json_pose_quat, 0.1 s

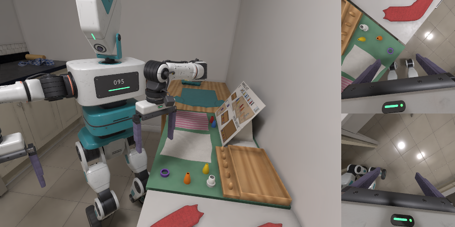R 364 -421 148, 0 0 -100, 0 -100 0, 128. L 441 -3 193, 0 0 -100, 0 -100 0, 128. Base. Camera 876 -306 577, -68 58 -45, 63 78 5
{"right": {"position": [0.364, -0.421, 0.148], "rotation": [0.001, -1.000, 0.000, 0.001], "gripper": 0.128}, "left": {"position": [0.441, -0.003, 0.193], "rotation": [0.000, 1.000, 0.001, 0.000], "gripper": 0.128}, "base": [0.000, 0.000, 0.000]}

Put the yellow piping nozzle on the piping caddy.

{"right": {"position": [0.364, -0.421, 0.149], "rotation": [0.000, -1.000, 0.000, 0.000]}, "left": {"position": [0.441, -0.002, 0.193]}, "base": [0.011, 0.001, 0.125]}
